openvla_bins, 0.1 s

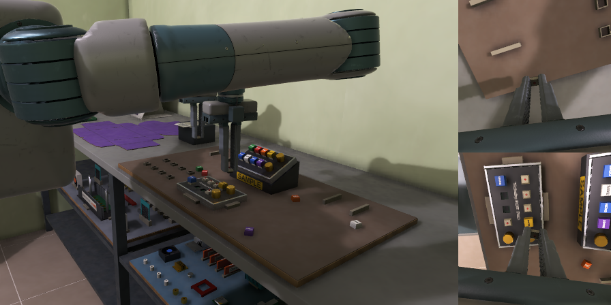R 0 34 954, -2 96 28, 90 -11 42, 15. L -113 -65 1354, -3 96 27, -87 11 -47, 15. Base. Camera 397, 3 -96 -28

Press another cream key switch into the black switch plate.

118 129 127 128 121 126 16 128 128 128 128 128 128 14 128 128 128
